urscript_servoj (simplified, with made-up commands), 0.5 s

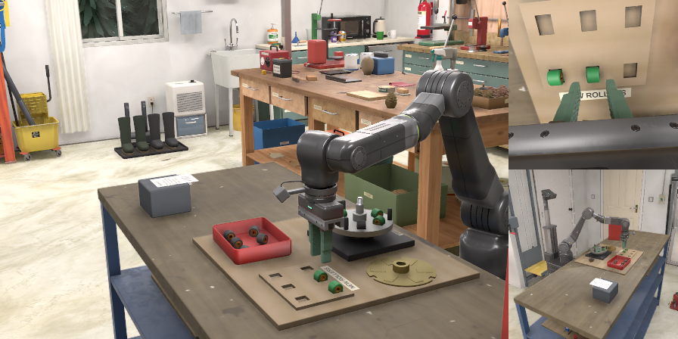R joints -24 43 50 0 86 19, 650 188 1159, 0 0 -100, 8 -100 0, 33. Torso joints 527. Base. Camera 1196 1336 1705, -32 -91 -27, -94 34 -3
servoj([-0.4136, 0.7520, 0.8804, -0.0007, 1.5092, 0.3334])
rq_move(179)
set_torso([0.527])
set_base([0.000, 0.000, 0.0000])

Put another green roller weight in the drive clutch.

servoj([-0.4138, 0.7744, 0.9543, -0.0007, 1.4127, 0.3334])
